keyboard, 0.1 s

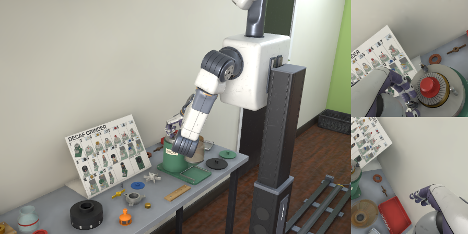R 200 566 1971, 0 100 0, -99 0 16, 96, tips 15 -12 123, 21 106 124, 4 106 125, -13 107 122, -28 104 102. L 20 751 1712, 0 100 0, 91 0 -42, 19, tips 15 -30 124, 24 -64 125, 6 -64 125, -10 -40 62, -22 -39 57. Base. Camera 961, 1 36 93, 100 -3 0

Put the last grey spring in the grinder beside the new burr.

L> ring 0 -1 1
